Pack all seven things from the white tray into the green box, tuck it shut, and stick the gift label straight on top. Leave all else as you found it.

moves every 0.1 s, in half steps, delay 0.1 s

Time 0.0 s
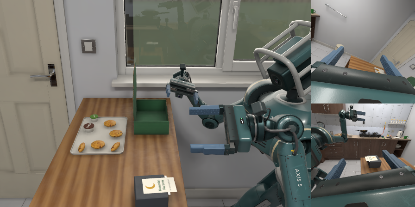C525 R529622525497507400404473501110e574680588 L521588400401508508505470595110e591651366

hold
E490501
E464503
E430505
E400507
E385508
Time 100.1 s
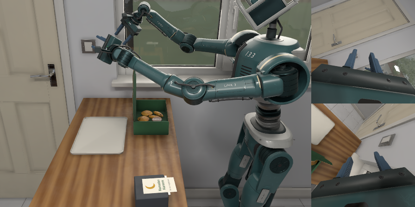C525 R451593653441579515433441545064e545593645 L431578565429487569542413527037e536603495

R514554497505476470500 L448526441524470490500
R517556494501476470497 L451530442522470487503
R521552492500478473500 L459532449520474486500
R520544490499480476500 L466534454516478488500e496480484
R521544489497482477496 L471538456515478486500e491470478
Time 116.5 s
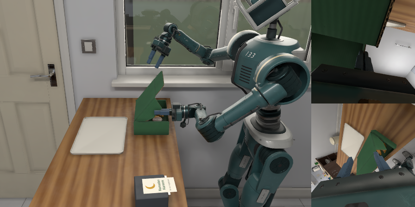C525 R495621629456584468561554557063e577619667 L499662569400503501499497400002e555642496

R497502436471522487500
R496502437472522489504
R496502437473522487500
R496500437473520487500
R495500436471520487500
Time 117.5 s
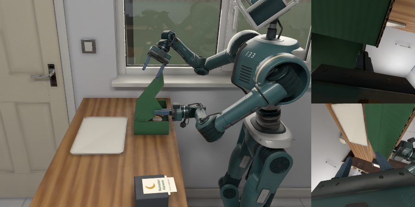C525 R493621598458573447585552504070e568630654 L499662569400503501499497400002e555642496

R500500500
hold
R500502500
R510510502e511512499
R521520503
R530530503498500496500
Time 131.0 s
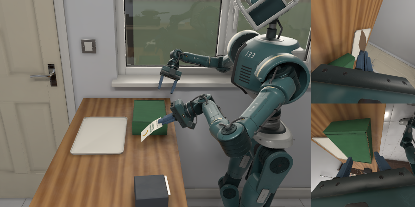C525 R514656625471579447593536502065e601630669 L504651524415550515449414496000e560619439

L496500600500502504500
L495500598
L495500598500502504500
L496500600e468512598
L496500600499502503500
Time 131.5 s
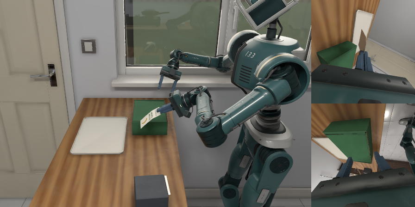C525 R514656625471579447593536502065e602630669 L503651550413547516452412497000e549627464

L494498601500502504500
L496500600
L496500600500502504500
L495500598e500496594
L496500600502504504500e503490592
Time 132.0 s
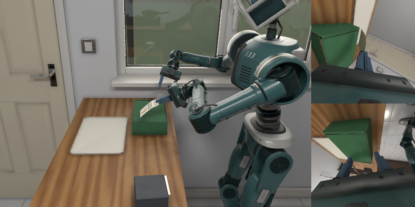C525 R514656625471579447593536502065e601630669 L501651576412544517455411498000e545629490

L496500596502504504500
L497500589
L496500569499502503500
L496500547
R500500500 L497502521
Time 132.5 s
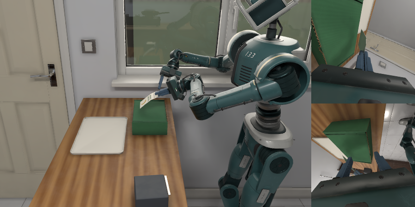C525 R514656626471579447593536502065e601630669 L500651598411541518458409499000e547626512

L501500506
hold
L500500500
L498502501
L500512500
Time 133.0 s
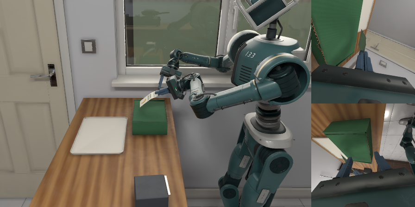C525 R514656625471579446593536502065e602630669 L500651600411541519458409499000e548626515

L500524500
L500538500
L500542500
L506540499
L512532501
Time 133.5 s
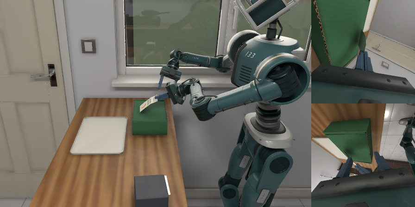C525 R514656625471579446593536502065e602630669 L500659600411541519458409499000e550629515

L512526501
L513526500
L511526499
L509524500e504504503
L507522501
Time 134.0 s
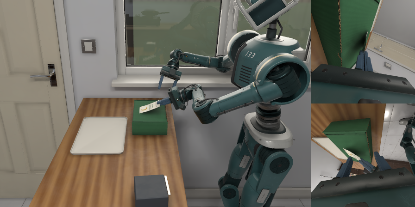C525 R514656625471579446593536502065e602630669 L504667600411541519458409499000e553633515

L507518501500500500513
hold
hold
hold
hold
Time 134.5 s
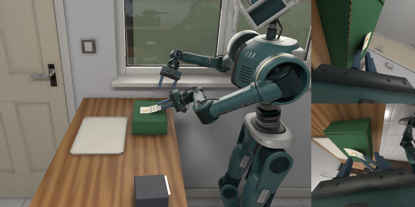C525 R514656625471579446593536502065e602630669 L504669600411541519458409499013e553633516

hold
hold
L506500499
L513498500
L522498500
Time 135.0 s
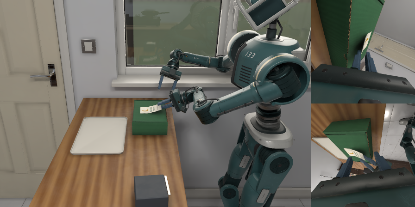C525 R514656625471579446593536502065e602630669 L505669600411541519458409499013e553633516

L524496499
L522498500
L518498500
L512498501
hold
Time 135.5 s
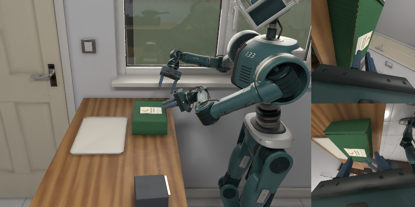C525 R514656625471579446593536502065e602630669 L511668600411541519458409499013e554635516

hold
hold
L498498501497508495500
L497498504493516490500
L495496503488522486500
L496496504487526482500
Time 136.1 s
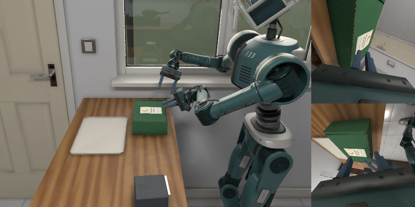C525 R514656626471579446593536502065e602630669 L511668600413545522455411503013e553634514

L497494504486530480500
L497494504486530480500
L495494503487530482500
L491498504488528484500
L479502502492518488500
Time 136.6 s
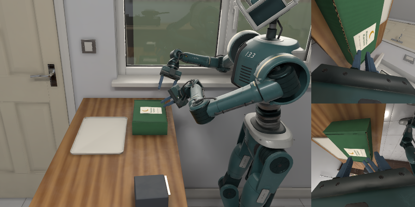C525 R514656625471579446593536502065e602630669 L509666601432563537444422529013e546627506

L469510500495508494500
L475520499
L489526501e501500502
L498526501
L498522501
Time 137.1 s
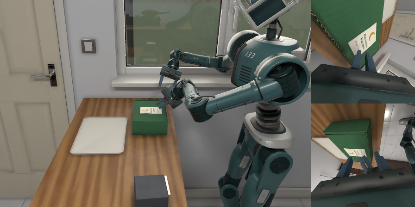C525 R514656625471579446593536502065e602630669 L504671601437567539443426535013e545626506

hold
L500506500
hold
hold
L501492497
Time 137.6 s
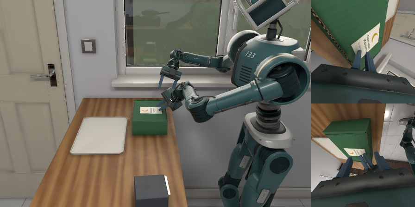C525 R514656625471579446593536502065e602630669 L504673602436567539443426535012e545626506

L497480499
L478480500
L462492499
L468510498
L487522500
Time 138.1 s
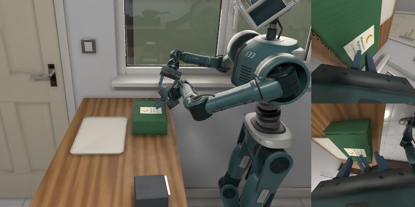C525 R514656625471579446593536502065e602630669 L498670601437567538443426535013e544624506

L500522500
L501508502
L500494500
L497482499
L479480499
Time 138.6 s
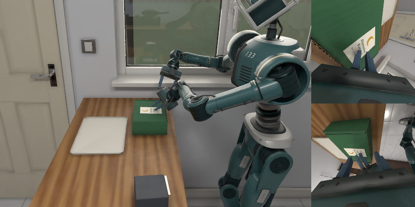C525 R514656625471579446593536502065e602630669 L498672601437567538443426535013e545625507

L462490499
L469510500
L487524502
L501520502
hold
